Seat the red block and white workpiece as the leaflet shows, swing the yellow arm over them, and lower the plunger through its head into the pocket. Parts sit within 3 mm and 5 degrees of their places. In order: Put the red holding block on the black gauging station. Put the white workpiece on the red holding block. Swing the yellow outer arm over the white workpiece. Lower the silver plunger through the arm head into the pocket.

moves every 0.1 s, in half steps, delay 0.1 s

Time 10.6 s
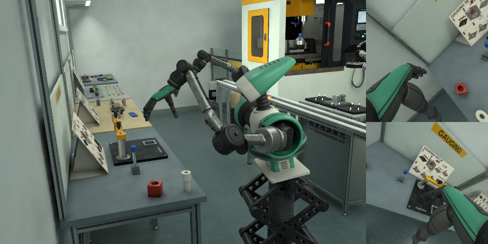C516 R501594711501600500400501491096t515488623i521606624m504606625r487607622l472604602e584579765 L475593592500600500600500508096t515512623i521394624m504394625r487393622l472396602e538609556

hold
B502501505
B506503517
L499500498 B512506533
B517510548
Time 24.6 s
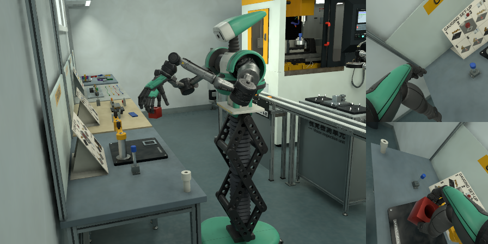C516 R456618732500600499452499412051t515514624i521580625m504580625r488580622l473576609e501601823 L463588632500600499598500522096t515512623i521394624m504394625r487393622l472396602e561577616

B499490496
hold
hold
hold
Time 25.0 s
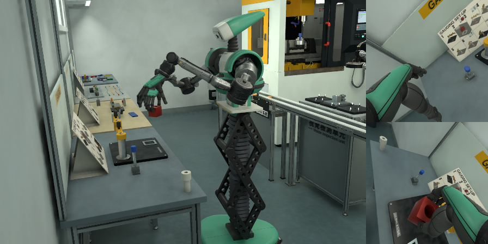C516 R456618738500600499451499413051t515514624i521580625m504580625r488580622l473576609e502601829 L462588638500600499598500521096t515512623i521394624m504394625r487393622l472396602e559577622

hold
R501496502
hold
hold
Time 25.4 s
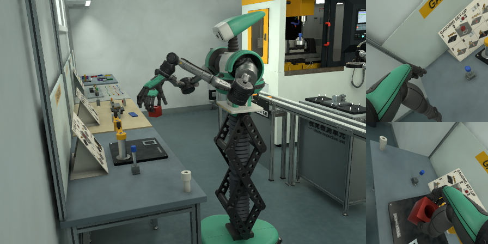C516 R456618737500600500451500413051t515514624i521580625m504580625r488580622l473576609e502601829 L462588637500600500598500521096t515512623i521394624m504394625r487393622l472396602e559577621

hold
hold
R502508508500506500500 L508510494500498500500t500497501i500503501m500504500r500504500l500503502
R502524521500512500500t503538489r500494499 L515524490500496500500t500491501i500509501m500509500r500510500l500507504
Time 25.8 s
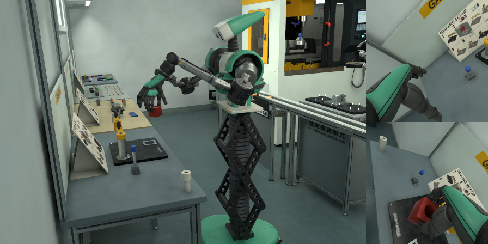C516 R456618737500600500451499413051t515514624i521580625m504580625r488580622l473576609e502601829 L462588637500600500598500521096t515512623i521394624m504394625r487393622l472396602e559577621

R505550540500522500500 L527546479500494500500t500496501i500504501m500501500r500506500l500504502
R506570555500530500500 L539562471500490500500t500484503i500508502m500505501r500506500l500504502
R506584567500536500500 L547578464500488500500t500497500i500503500m500505500l500502501
R500586568501538502500 L549584461500486500500t500498499m500504499r500504500l500501501
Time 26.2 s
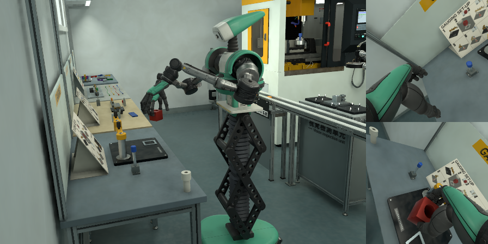C516 R456628744500600499440500420051t515514624i520580625m504580625r487580622l473576609e508604835 L466597633500600500597500525088t515503625i521401626m504399626r488402622l472403606e568576619

R489586565501540502500 L550588458500486500500m500503499r500502500
R476586562501540502500 L550588458500486500500t500496500i500501500m500502500
R461582559502540499500 L550588458500486500500t500480501i500510501m500507500
R450580556502540499500 L548588459501486502500t500497500i500501500m500501500
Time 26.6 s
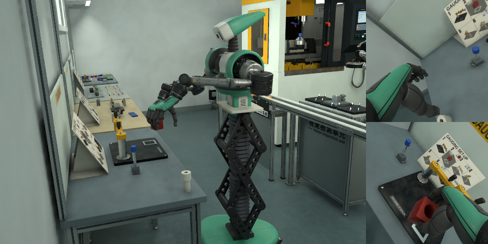C516 R454645757500600499420499440051t516514624i520580625m504580625r487580622l473576609e519606844 L476614626500600500594500534080t515500625i521405626m504405625r488405622l472404607e583566617

R442574549500540500500 L548588459501486502500t500507499i500498499
R444568543501536502500 L550588458500486500500
R456550532501528502500 L550588458500486500500
R471532522501518502500 L549588461500486500500
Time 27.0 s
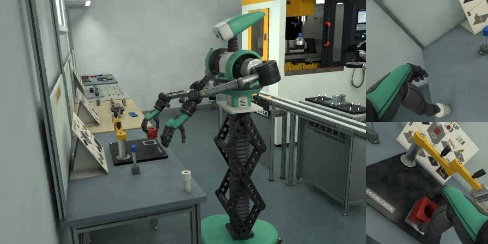C516 R443662767501600500407500463051t516514624i520580625m504580625r487580622l473576609e522611841 L486632618500600500590500543077t515499625i521406625m504406625r488405622l472404607e589557618

R485512510501510502500 L548586462500488500500
L543578466500488500500
L533558473500490500500
L521536484
